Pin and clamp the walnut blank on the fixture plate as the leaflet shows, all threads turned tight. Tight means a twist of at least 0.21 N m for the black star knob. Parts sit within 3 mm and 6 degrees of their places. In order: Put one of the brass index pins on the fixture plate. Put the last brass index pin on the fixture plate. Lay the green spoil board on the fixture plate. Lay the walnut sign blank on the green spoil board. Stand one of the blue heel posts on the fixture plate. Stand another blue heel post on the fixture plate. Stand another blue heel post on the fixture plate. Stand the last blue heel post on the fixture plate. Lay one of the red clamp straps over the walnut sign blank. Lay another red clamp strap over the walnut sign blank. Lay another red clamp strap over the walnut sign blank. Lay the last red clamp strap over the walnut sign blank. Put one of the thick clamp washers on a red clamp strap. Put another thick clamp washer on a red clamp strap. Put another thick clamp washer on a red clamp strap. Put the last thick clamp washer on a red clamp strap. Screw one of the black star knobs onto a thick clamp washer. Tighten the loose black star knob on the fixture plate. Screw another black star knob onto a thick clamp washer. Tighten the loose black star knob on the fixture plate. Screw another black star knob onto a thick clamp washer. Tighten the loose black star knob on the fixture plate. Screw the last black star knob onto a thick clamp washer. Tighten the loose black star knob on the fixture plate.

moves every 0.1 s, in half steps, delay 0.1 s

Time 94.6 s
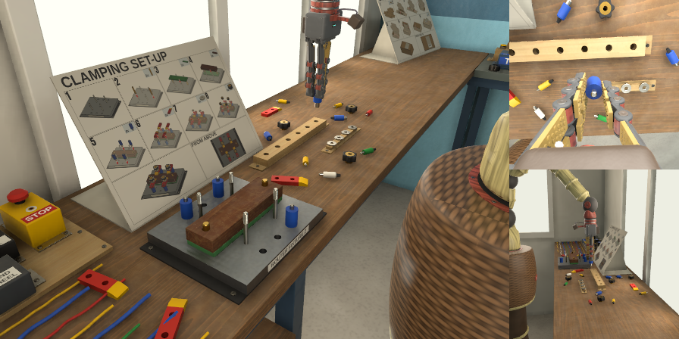C529 R538577486500600501559499581020e577437415

R476496368
R476498368
R476498366
R476498366
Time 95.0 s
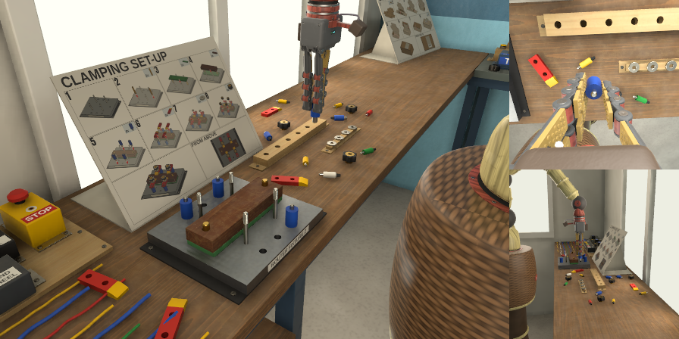C529 R533577462500600501559499581020e578432402

R475498369
R473498369
R472500368
R468498369
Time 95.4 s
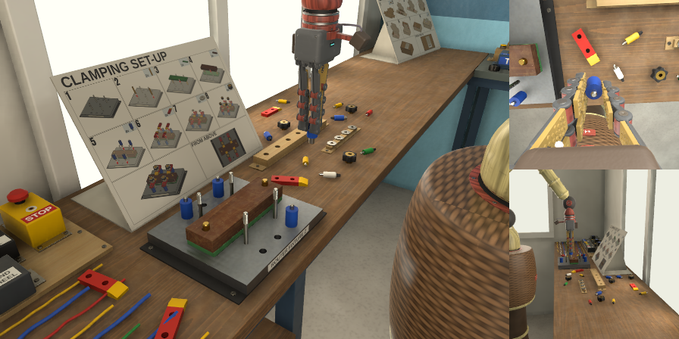C529 R528577431501600502559498581020e582428385

R466498370
R461498373
R456498375
R444500383
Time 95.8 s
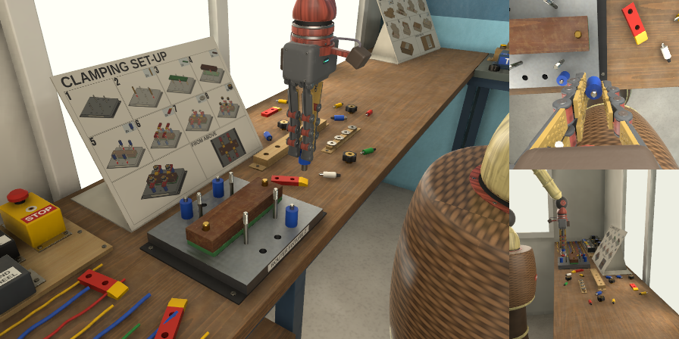C529 R521577407501600502559498581020e584428379

R434506390495500503500
R432528406
R441552426
R463566453
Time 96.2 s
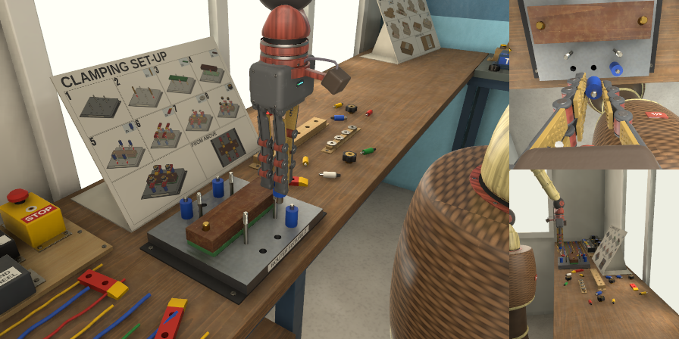C529 R507581382501600501559499581020e570431374

R483562477
R497540493
R502520499
hold
